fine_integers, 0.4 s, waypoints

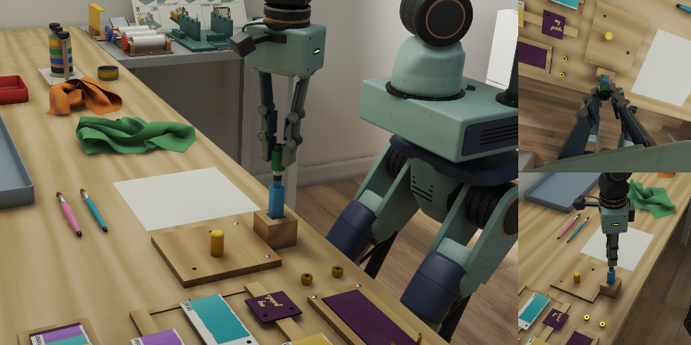R 448 144 155, 0 -1 -100, 48 -88 1, 20. Camera 963 935 520, -48 -78 -39, -86 51 4
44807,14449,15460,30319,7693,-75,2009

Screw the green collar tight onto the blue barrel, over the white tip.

44824,14454,14406,30320,7698,-66,1587
